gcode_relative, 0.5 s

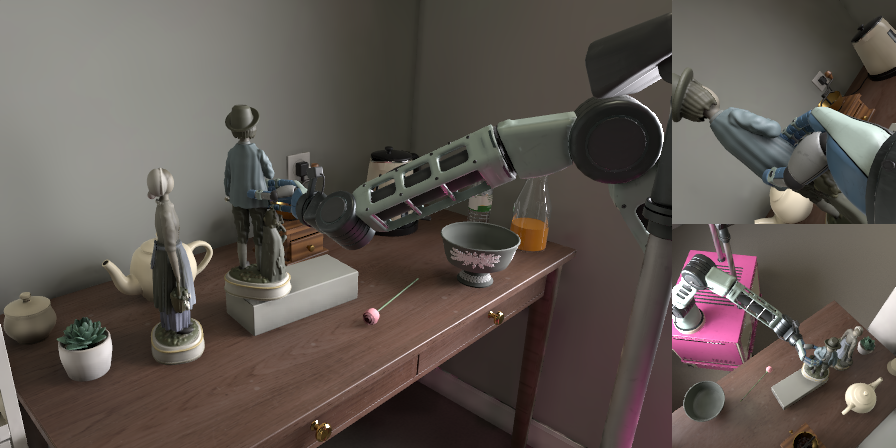R 592 713 278, 16 99 -1, 99 -16 -3, 38, tips 13 11 104, 17 61 105, 3 61 106, -11 60 102, -24 56 92. Camera -424 552 602, 93 1 -36, 2 -100 2

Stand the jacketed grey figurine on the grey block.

G91 G1 X0.5 Y-1.2 Z-1.5 A0.1 B-0.1 C0.0 S23.1
